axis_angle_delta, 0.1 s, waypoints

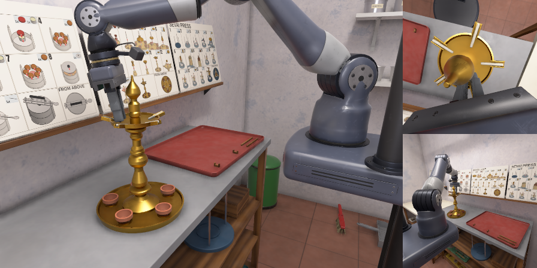R 515 370 258, -13 -8 -99, -54 84 0, 13. Base. Camera 1 829 427, 49 -81 -31, -85 -52 0

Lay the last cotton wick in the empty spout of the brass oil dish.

position: 0.1 0.1 0.1; rotation: 0.73 -0.69 0.01 0.1
base: 0.0 -0.1 0.0
